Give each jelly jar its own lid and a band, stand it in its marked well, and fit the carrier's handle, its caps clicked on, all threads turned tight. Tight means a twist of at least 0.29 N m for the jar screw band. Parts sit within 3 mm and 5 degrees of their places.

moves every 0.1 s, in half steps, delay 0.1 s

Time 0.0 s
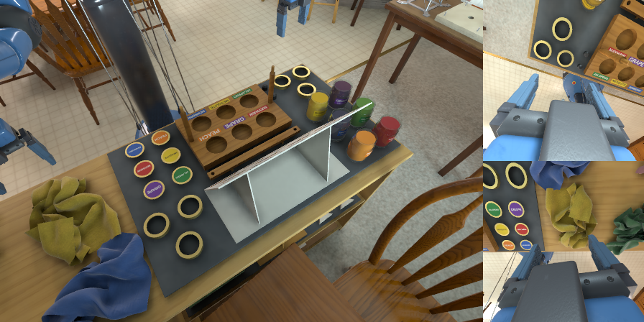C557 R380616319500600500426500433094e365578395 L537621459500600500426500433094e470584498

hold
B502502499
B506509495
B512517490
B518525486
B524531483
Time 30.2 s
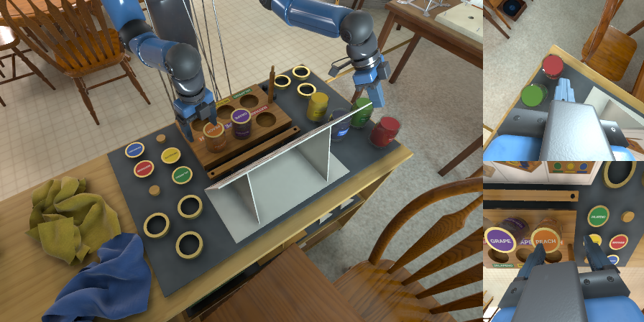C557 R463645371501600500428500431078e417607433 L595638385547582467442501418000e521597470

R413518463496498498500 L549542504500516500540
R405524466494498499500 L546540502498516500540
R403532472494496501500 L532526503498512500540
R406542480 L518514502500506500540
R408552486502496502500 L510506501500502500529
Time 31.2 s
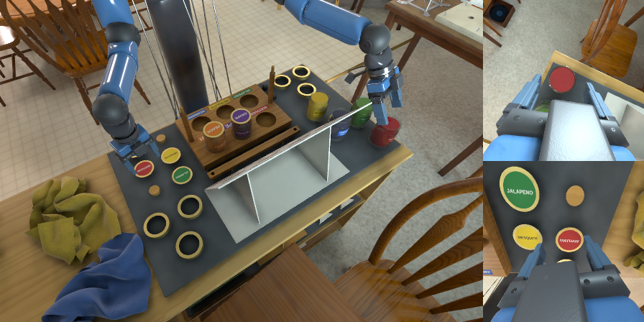C557 R417668359500600501432501427078e404609438 L608648386542582461432500427084e530592469

R486512497
hold
hold
hold
hold
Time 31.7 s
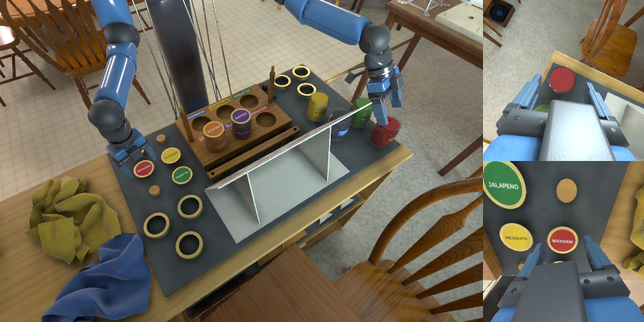C557 R414671358500600500432500427078e404609437 L608648386542582461432500427084e530592469

hold
R502500502
hold
R500500500
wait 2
L504516496
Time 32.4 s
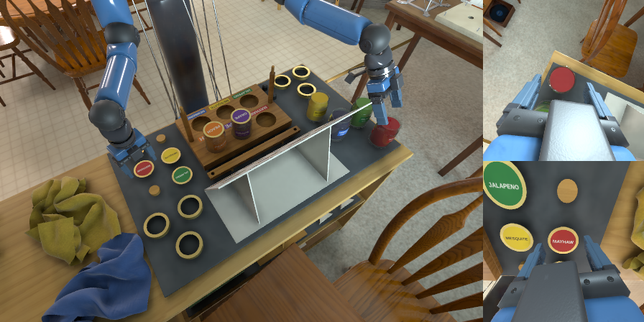C557 R414671358500600500432500427078e404609437 L608648386542582461432500427084e530592469

L507534491
L509540491
L509540493
L509534493
L507530493
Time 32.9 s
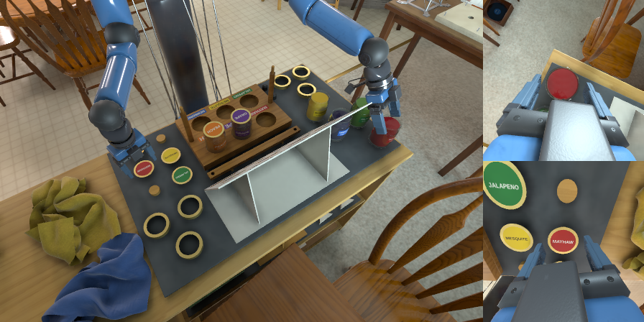C557 R414671358500600500432500427078e404609437 L610657384542582461432500427084e533588465

L506522496
L502514498
L500506500
hold
hold
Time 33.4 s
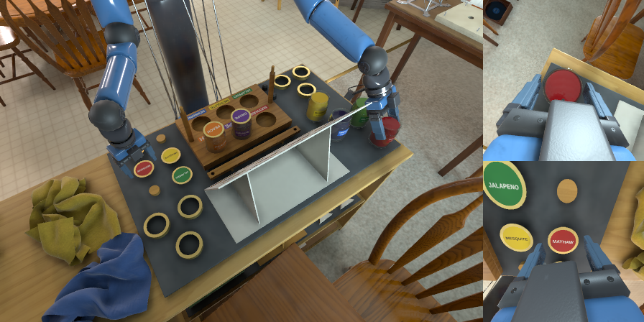C557 R414671358500600500432500427078e404609437 L611662383542582461432500427084e537583461

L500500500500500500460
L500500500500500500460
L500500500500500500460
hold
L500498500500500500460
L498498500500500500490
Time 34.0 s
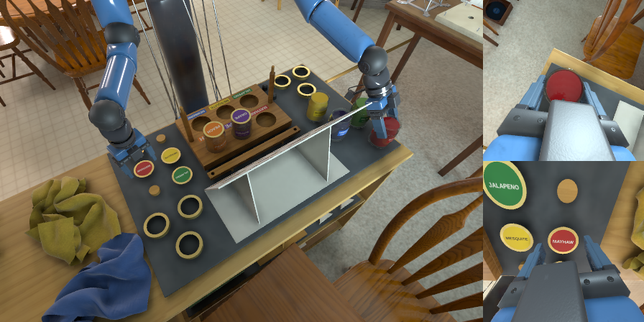C557 R414671358500600500432500427078e404609437 L611662383542582461432500427069e537583461

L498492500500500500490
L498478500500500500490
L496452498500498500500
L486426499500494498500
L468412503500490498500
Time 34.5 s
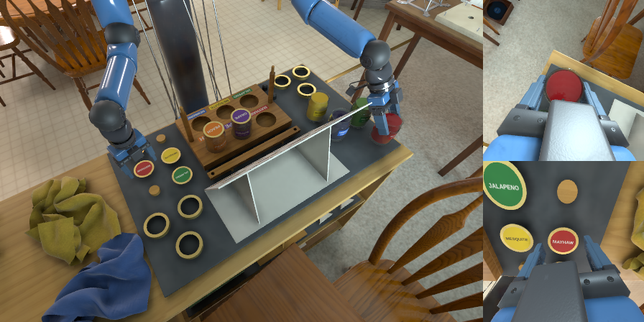C557 R414671358500600500432500427078e404609437 L610656383542582462433500426069e535586463

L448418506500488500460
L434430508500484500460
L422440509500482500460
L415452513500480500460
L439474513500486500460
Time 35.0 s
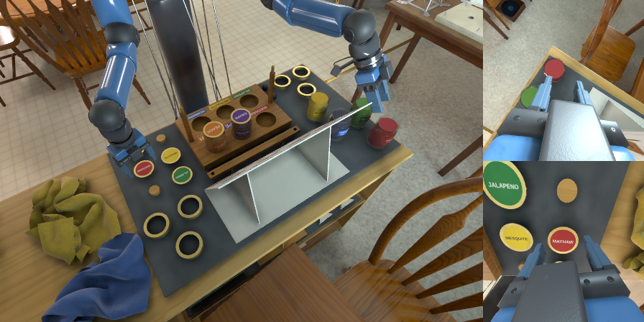C557 R414671358500600500432500427078e404609437 L593635385548582468444500417037e522596469

L476492506500494500470
hold
hold
L510508499500502500540
L520516500500506500540
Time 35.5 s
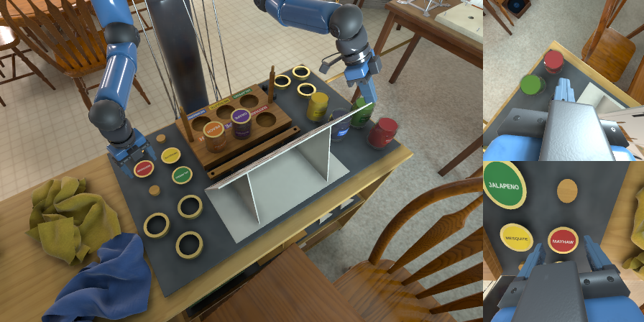C557 R414671358500600500432500427078e404609437 L588633386549582470448500415000e517599471

L538530499500512500540
L552544500500518500540
L560550499500520500540
L560550499500520500540
L544536500500514500539
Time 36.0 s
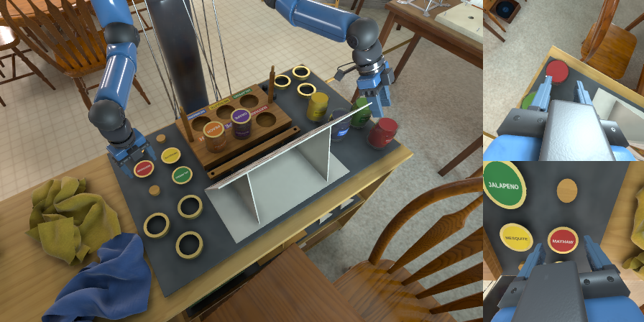C557 R414671358500600500432500427078e404609437 L599643386545582464438500422045e524596470

L526522502500508500500
L510508501
hold
hold
hold
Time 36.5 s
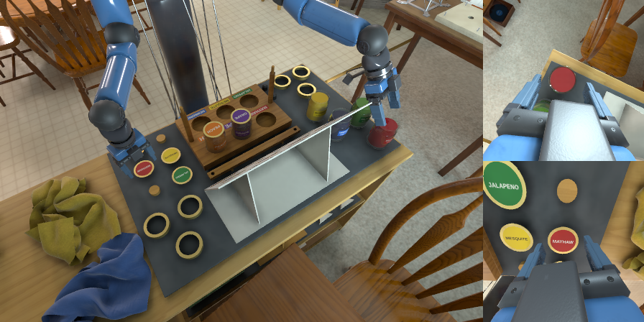C557 R414671358500600500432500427078e404609437 L606648386542582461432500427084e529593469

hold
hold
L500500500
L502500500
hold
hold
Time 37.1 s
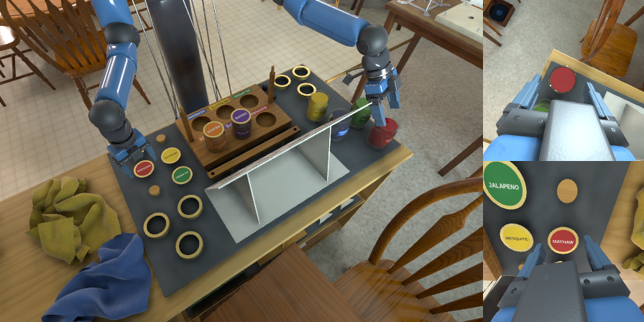C557 R414671358500600500432500427078e404609437 L606649386542582461432500426084e529593468

hold
L504518496
L507536493
L509544491
L511544491
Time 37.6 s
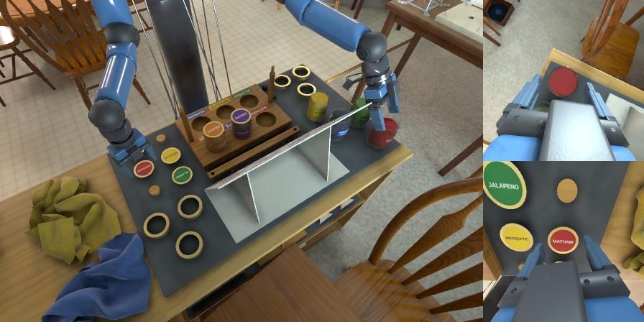C557 R414671358500600500432500427078e404609437 L607654384542582461432500426084e531591467

L509538491
L507532493
L504524496
L502516498
L502508498500502500500
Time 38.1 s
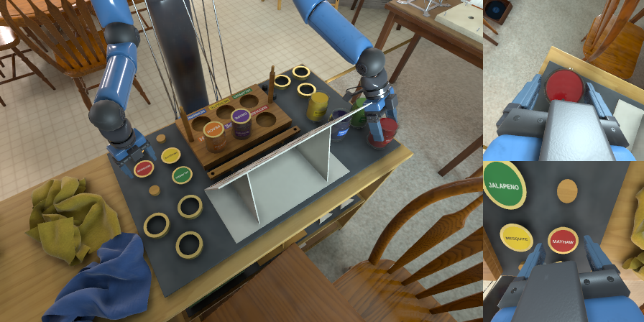C557 R414671358500600500432500427078e404609437 L610663382542582461432500426084e536583461

hold
hold
L498498502500500500460
L498498502500500500460
L498500500500500500460
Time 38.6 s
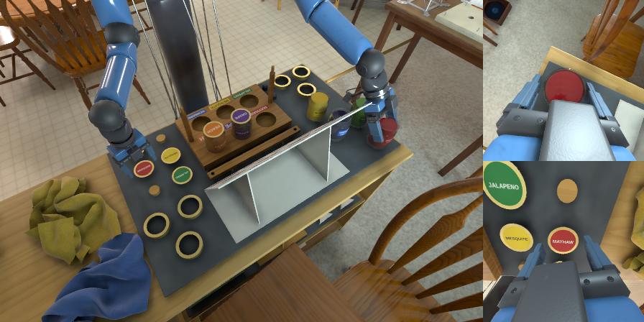C557 R414671358500600500432500427078e404609437 L610664382542582461432500427084e537582460

hold
L500500500500500500460
L500500500500500500490
L500500500500500500490
L500500500500500500490
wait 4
L500496500
L500492500
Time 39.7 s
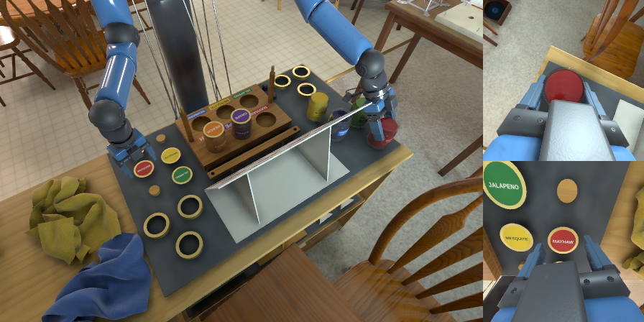C557 R414671358500600500432500427078e404609437 L610664382542582461432500427068e537582460

L502486500
L502478500
L500476500
L498474500
hold
